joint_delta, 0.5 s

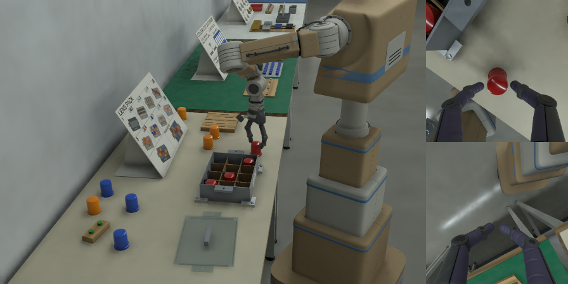R joints 90 54 -122 129 -64 -20 83, 250 -322 95, 0 1 -100, 21 98 1, 8, tips 0 -13 146, 0 12 146. L joints 81 35 -116 113 -64 -19 -34, 291 250 54, 0 1 -100, 94 -34 -1, 48, tips 0 33 146, 0 -32 147. Torso joints 592. Base. Camera -597 1677 933, 54 -70 -46, -80 -59 -4

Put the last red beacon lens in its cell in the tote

R500500500500500500500501i500500500 L499499500499501498500490t500495500i500505500
